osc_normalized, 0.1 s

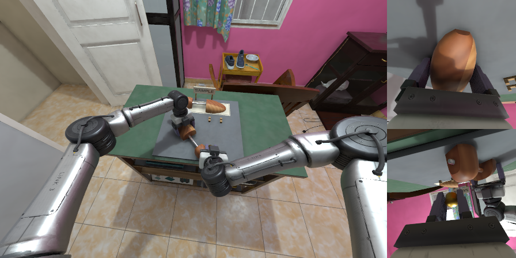R 469 -35 103, 81 7 -59, -5 100 5, 25. L 608 100 32, -18 -16 -97, 65 -76 0, 83. Camera 231 8 597, 56 7 -83, 12 -99 0

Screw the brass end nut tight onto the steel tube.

[-0.106, 0.031, -0.012, -0.038, -0.131, 0.091, 1.00, -0.012, -0.007, -0.002, -0.001, 0.000, -0.094, 0.08]
